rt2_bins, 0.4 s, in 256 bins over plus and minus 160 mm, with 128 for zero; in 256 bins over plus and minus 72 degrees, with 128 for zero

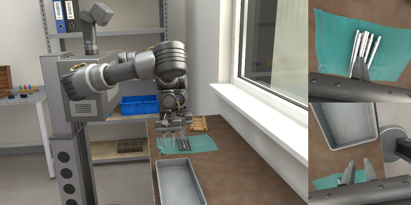R 398 -161 87, 0 0 -100, -99 -13 0, 24. L 457 13 46, 4 1 -100, 99 13 4, 0. Base. Camera 447 -1153 581, -10 95 -29, 99 9 -5

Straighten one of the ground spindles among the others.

0 128 128 128 128 128 128 200 151 131 120 126 143 128 255 128 128 128
